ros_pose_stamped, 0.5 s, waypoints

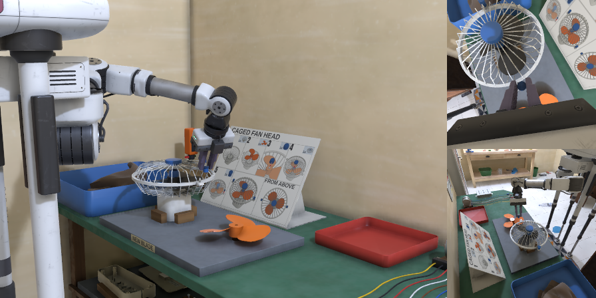R 701 147 213, 11 50 -86, 98 -20 2, 19. Base. Camera -232 -1105 530, 61 77 -17, 78 -62 0
pose: {position: {x: 0.7010, y: 0.1470, z: 0.2127}, orientation: {x: -0.744, y: -0.613, z: -0.210, w: 0.162}}
gripper: {position: 0.0186}
base: {forward: 0.0000, left: 0.0000, turn_left: 0.000}

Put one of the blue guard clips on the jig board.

pose: {position: {x: 0.7915, y: 0.1196, z: 0.1515}, orientation: {x: -0.744, y: -0.613, z: -0.207, w: 0.166}}
gripper: {position: 0.0000}
